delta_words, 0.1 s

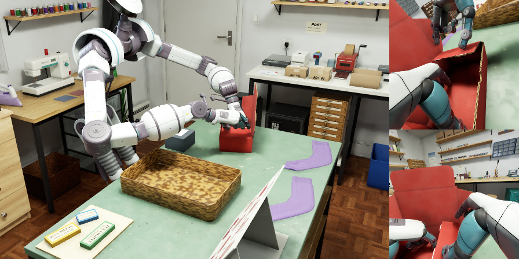R 207 719 1633, 41 74 53, 90 -23 -37, 53, tips 25 9 152, 21 110 155, 8 54 93. L 217 822 1765, -1 100 0, -52 0 85, 69, tips 20 4 153, 20 -118 154, 9 -54 91. Base. Camera 843, 0 41 91, 100 0 0

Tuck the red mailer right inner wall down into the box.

R left 3 down 19 near 10 tipaway 7 cw 11 tipleft 8 open 4t499496500i500500500m500500500 L left 1 down 22 away 2 tipaway 0 close 3t502497500i502501501m500500500 B500500500
